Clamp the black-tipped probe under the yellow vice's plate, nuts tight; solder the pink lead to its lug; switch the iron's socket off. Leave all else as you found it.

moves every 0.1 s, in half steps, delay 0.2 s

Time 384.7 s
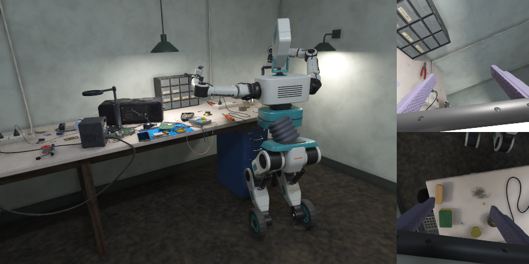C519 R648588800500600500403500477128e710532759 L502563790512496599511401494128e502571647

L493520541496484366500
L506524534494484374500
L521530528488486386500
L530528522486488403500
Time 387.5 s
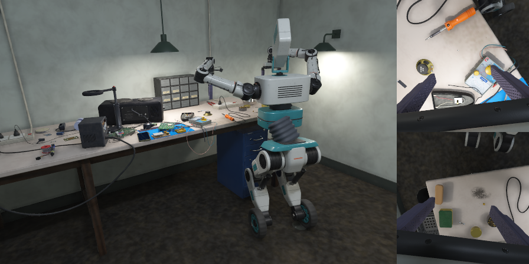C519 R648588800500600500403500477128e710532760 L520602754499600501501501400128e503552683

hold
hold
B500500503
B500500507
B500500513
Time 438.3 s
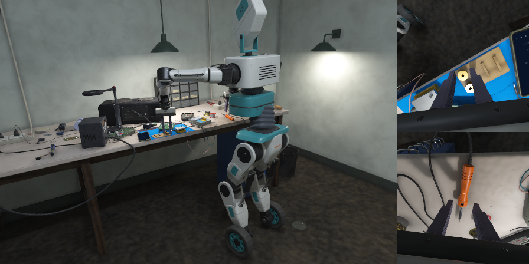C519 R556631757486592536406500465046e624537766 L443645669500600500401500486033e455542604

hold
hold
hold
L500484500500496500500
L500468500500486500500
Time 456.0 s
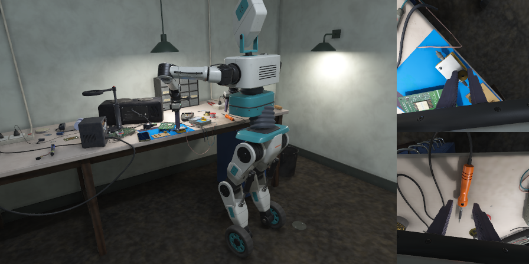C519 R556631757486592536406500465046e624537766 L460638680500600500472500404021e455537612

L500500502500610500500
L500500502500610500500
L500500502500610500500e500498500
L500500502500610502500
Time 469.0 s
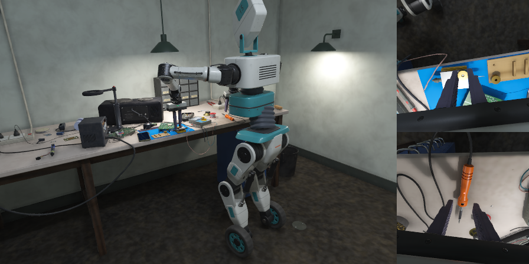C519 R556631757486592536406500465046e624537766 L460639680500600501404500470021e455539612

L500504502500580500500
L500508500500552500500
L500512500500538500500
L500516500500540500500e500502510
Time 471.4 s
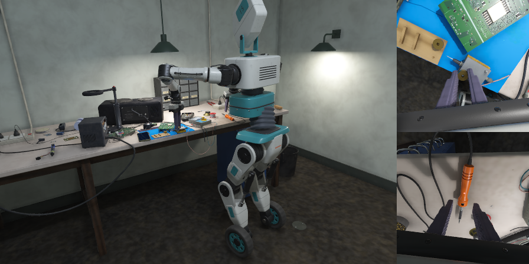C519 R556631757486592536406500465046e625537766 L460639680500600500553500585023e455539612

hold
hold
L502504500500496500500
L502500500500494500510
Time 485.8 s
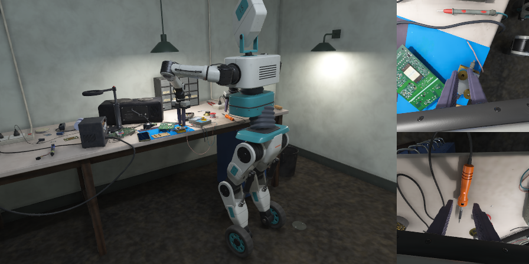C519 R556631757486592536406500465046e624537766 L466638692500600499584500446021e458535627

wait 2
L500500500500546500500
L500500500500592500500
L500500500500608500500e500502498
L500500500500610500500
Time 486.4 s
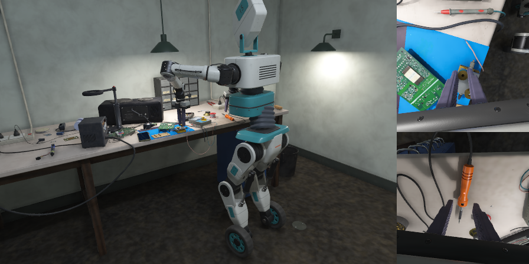C519 R556631757486592536406500465046e624537766 L466638692500600499569500427021e458536626

L500500500500610500500
L500500500500610500500e500502498
L500500500500610500500
L500500500500610500500
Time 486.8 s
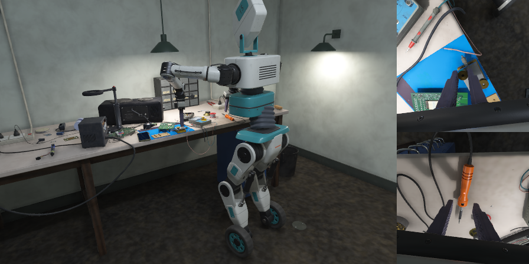C519 R556631757486592536406500465046e624537766 L466638692500600500493500400021e457537625

L500500500500610500500e499500496
L500500500500610500500
L500500500498610500500
L500500500500610500500e499502496
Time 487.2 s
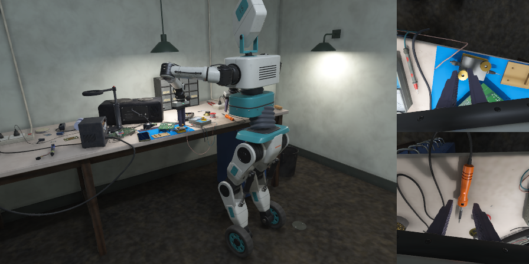C519 R556631757486592536406500465046e624537766 L466638692500600500421500438021e457538625

L500500500500610500500
L500500500500610502500
L500500498500610500500e500500498
L500500500500610500500
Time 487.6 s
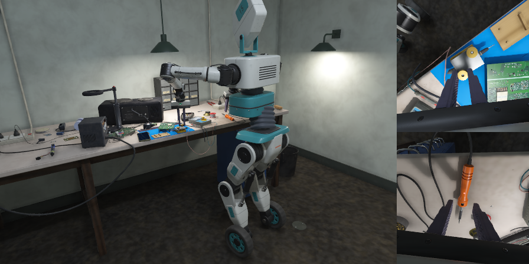C519 R556631757486592536406500465046e624537766 L466638692500600500401500517021e457539624

L500500500500610502500
L500500500500610502500e499500496
L500500500500610500500
L500500500500610500500
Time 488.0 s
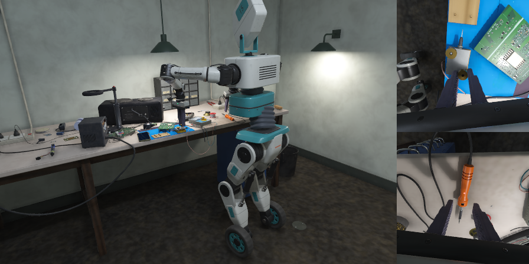C519 R556631757486592536406500465046e624537766 L467638692500600500446500584021e457540624

L500500500500610500500e500502498
L498500500500610500500
L498500500500610500500e500500498
L500500500500610500500
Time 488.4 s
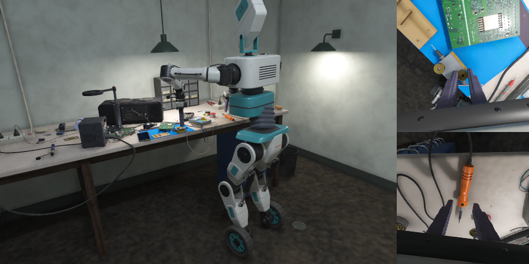C519 R556631757486592536406500465046e624537766 L467638692501600500526500596021e457541624

L500500500500610500500
L500500500500604500500e500502500
L500500500500572500500
L500500500500538500510
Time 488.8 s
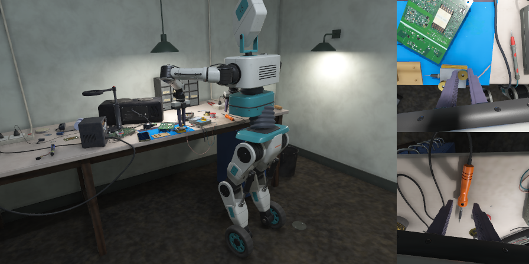C519 R556631757486592536406500465046e624537766 L467638692500600500584500554021e457541624

hold
L500500500500504500500
hold
hold
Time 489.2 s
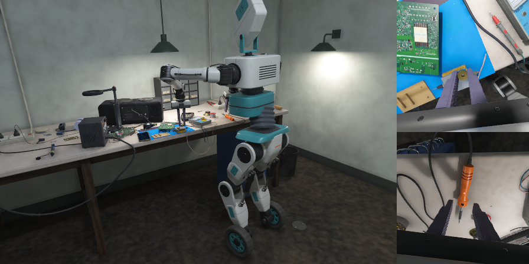C519 R556631757486592536406500465046e624537766 L466638692500600500598500521021e457541624

hold
L500500500500492500500
L500500500500454500500e500496502
L500500500500412500500
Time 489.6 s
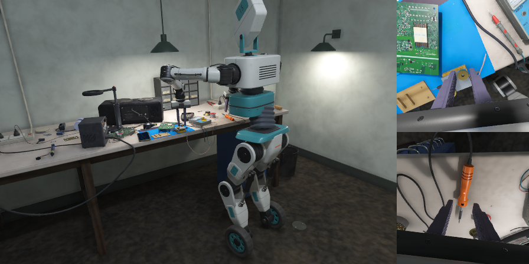C519 R556631757486592536406500465046e624537766 L466638692500600500597500523031e457541624

L500500502500394500500e500496502
L500500500500390500500
L498500500500390500500e500496502
L500500498500390500500
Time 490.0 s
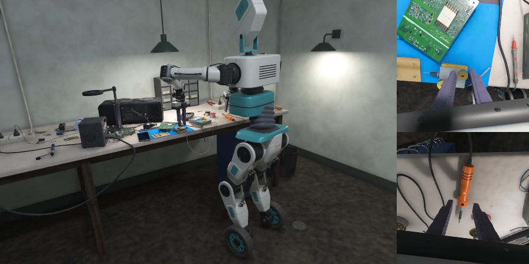C519 R556631757486592536406500465046e624536766 L466638692501600500557500582031e457541624

L500500500500390502500e500496502
L500500500500390500500
L500500500500390500500e502494502
L500500500500390500500
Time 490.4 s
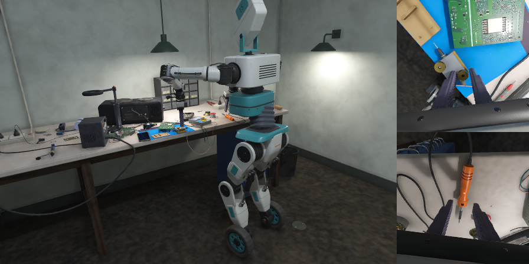C519 R556631757486592536406500465046e624536766 L466638692500600500477500597031e457540624

L500498500500390500500
L500498500500390500500e500492500
L500502500500390500500
L500500502500390500500
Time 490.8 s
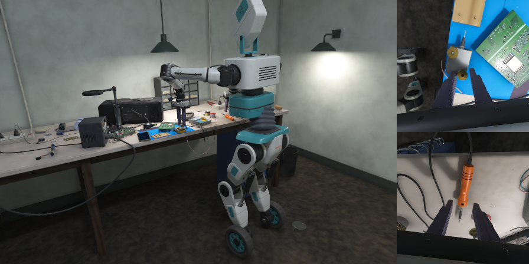C519 R556631757486592536406500465046e625537766 L466638692500600500412500548031e457539624

L502502500500390498500e500496502
L500500500500390500500
L500500500500390500500
L500500498500390500500e501498504
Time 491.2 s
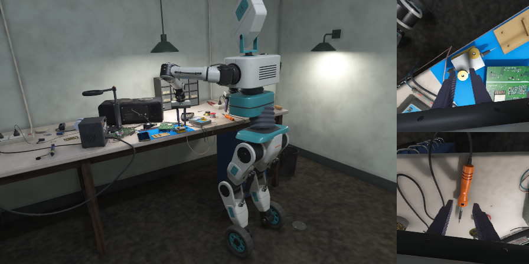C519 R556631757486592536406500465046e624537766 L466638692499600500405500467031e457538625

L500500498500390500500
L500500500500390500500e503490503
L500500500500390500500
L500498502502390500500
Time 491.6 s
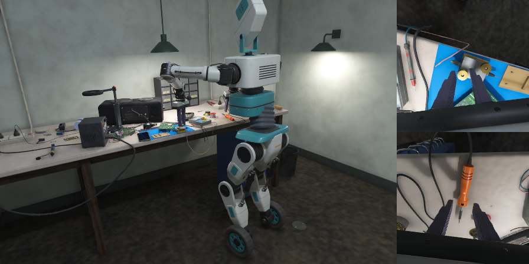C519 R556631757486592536406500465046e624537766 L466639692500600499461499408031e457537626

L500498500502390500500e500492498
L500502498500390500500
L500500502500390500500
L500500500500396500469e501498504
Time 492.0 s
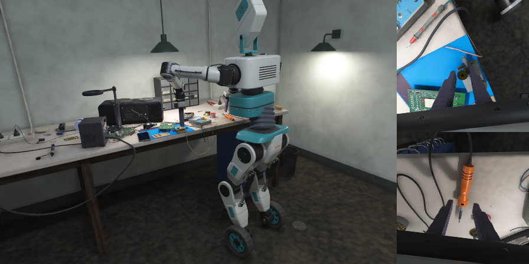C519 R556631757486592536406500465046e624537766 L466638692500600500542500409031e458536626

L500500500500428500500
L500500500500464500500
L500500500500486500500
hold
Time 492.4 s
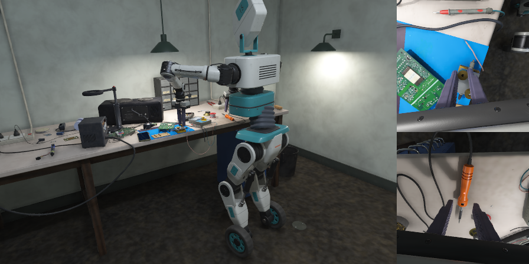C519 R556631757486592536406500465046e624537766 L466638692500600499583500445022e458536626

hold
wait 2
L500500500500548500500
L500500500500594500500e500502498
L500500500500608500500
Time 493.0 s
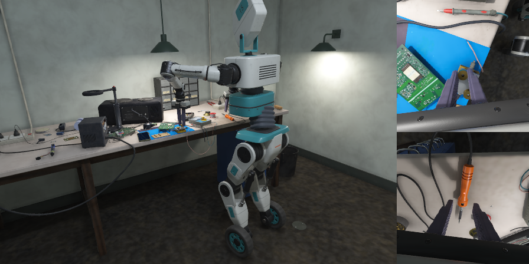C519 R556631757486592536406500465046e624537766 L466638692500600499582500442021e458536626

L500500500500608500500e500502498
L500500500500610500500
L500500500500610500500
L500500500500610500500e500502498
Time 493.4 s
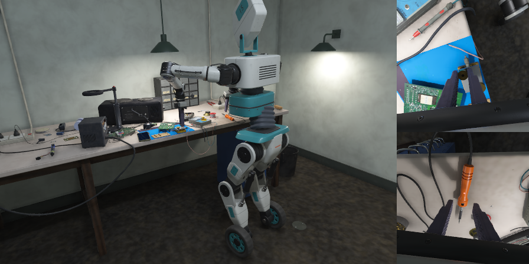C519 R556631757486592536406500465046e624537766 L466638692500600500514500401021e457537626

L500500500500610500500
L500500500500610500500
L500500500500610500500e500502498
L500500500500610500500
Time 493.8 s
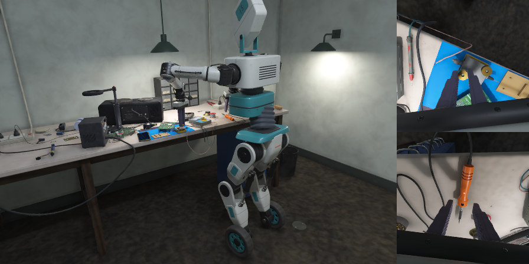C519 R556631757486592536406500465046e624537766 L466638692500600500436500423021e457538625

L500500500500610500500
L500500500500610500500e500500498
L500500500500610500500
L500500500500610500500
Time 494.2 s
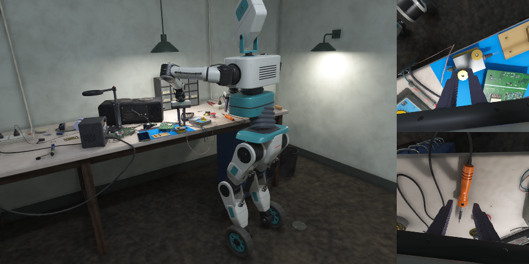C519 R556631757486592536406500465046e624537766 L466638692500600500400500496021e457539624

L500500500500610500500e500500500
L500500500500610500500
L500500500500610500500
L500500500500610500500e500502498
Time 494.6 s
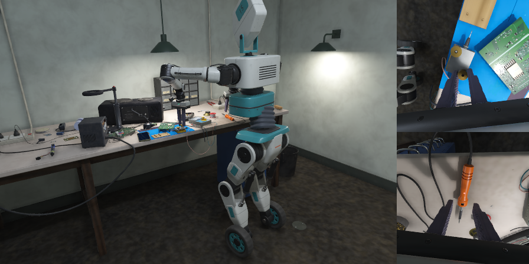C519 R556631757486592536406500465046e624537766 L467638692500600500423500564021e457539624

L500500500500610500500
L500500500500610500500
L500500500500610500500e500500500
L500500500500612500500
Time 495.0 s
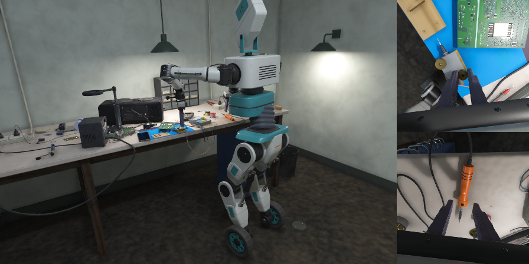C519 R556631757486592536406500465046e624537766 L467638692501600500506500600021e457541624

L500500500500612500500
L500500500500610500500e500500502
L500500500500602500500
L500500500500572500500
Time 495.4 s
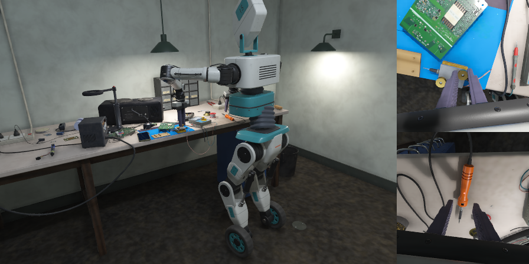C519 R556631757486592536406500465046e624537766 L467639692501600500578500562021e457541624

L500500500500538500510
L500500500500514500500
hold
hold
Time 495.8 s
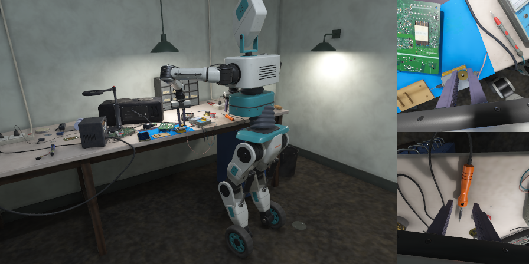C519 R556631757486592536406500465046e624537766 L466639692500600499598500521021e457541624

hold
hold
L500500500500492500500
L500500500500454500500e500496502
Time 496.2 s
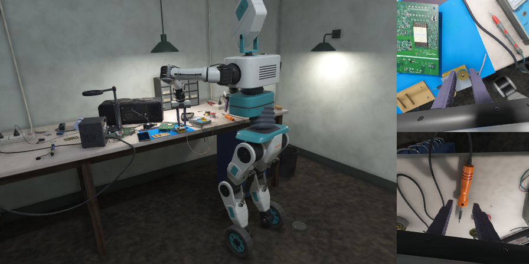C519 R556631757486592536406500465046e624537766 L466639692500600499598500521031e457541624

L500500500500414500500
L498500502500394500500e500498502
L500502500500390500500
L500500500500390502500e500496502
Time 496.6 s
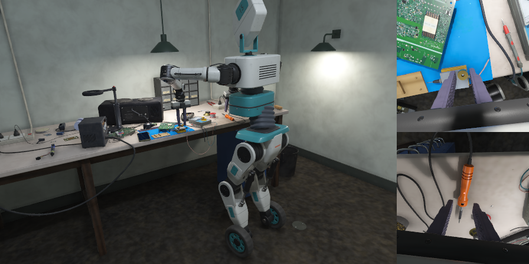C519 R556631757486592536406500465046e624536766 L467639692501600500579500561031e457541624

L500500498500390500500
L500498500500390500500e500496502
L500500500500390500500
L500500500500390500500e502492502
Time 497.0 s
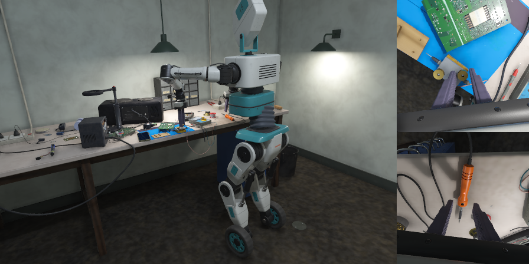C519 R556631757486592536406500465046e624536766 L466639692501600500508500600031e457540624

L500502498500390500500
L500498500500390500500
L500496502500390500500e500492502
L500502500500390500500
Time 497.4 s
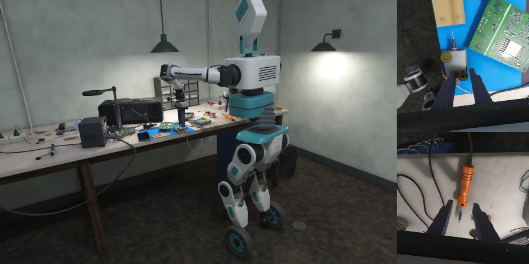C519 R556631757486592536406500465046e625537766 L466639692500600500432500573031e457540624

L500502500500390500500
L500502500500390500500e501496504
L500500500500390500500
L500500500500390500500
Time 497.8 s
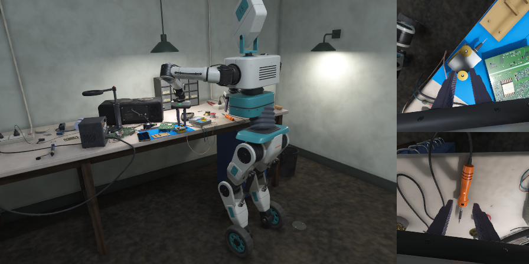C519 R556631757486592536406500465046e624537766 L466639692500600500400499509031e457539624

L502500500500390498500e501498504
L500500500500390500500
L500500500500390500500e501494504
L500500498500390500500
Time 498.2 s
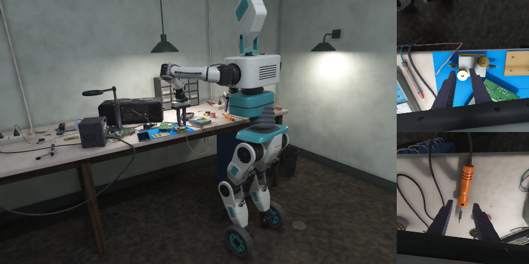C519 R556631757486592536406500465046e624537766 L466639692500600500434500425031e457538625

L500498500502390500500e502490502
L500500500502390500500
L500498500500390500500
L500498500500390500500
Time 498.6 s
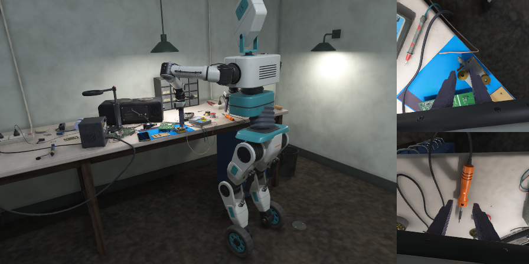C519 R556631757486592536406500465046e624537766 L466639692500600500512500401031e458537626

L500502500500398500469e501494504
L500502500500428500500
L500500502500462500500
L500500500500486500500
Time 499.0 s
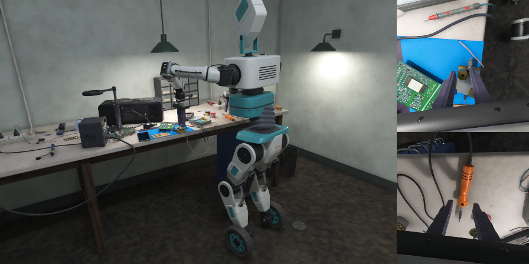C519 R556631757486592536406500465046e624537766 L466639692500600499574500432031e458536626

hold
hold
hold
hold
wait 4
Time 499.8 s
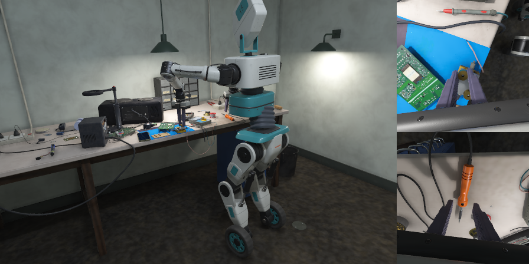C519 R556631757486592536406500465046e624537766 L466639692500600499584500446021e458536626

L500498498500546500500
L500498498500592500500e499500496
L498498498500608500500
L498498500500610500500
L500498500500610500500e500500500
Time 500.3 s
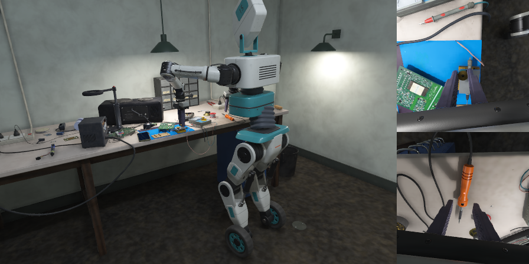C519 R556631757486592536406500465046e624537766 L466639692500600500544500410021e457537626

L500498500500610502500
L500498500500610502500
L500498500498610500500e500502502
L500498500498610500500
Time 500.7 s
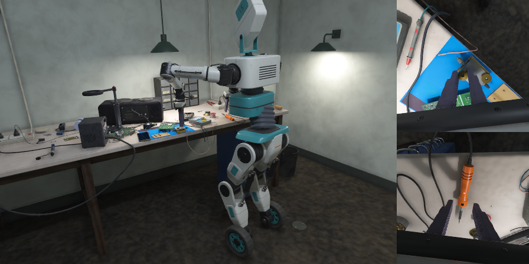C519 R556631757486592536406500465046e624537766 L466639692500600500463500407021e457538625

L500498500500610502500
L500498500500610500500e499500496
L500498500498610500500
L500498500500610502500
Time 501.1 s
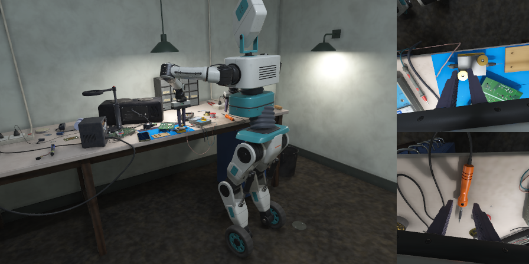C519 R556631757486592536406500465046e624537766 L466639692500600501406500465021e457539624

L500498500500612500500e500500498
L500498500500612500500
L500498500500610502500
L500498500500610502500e500500500
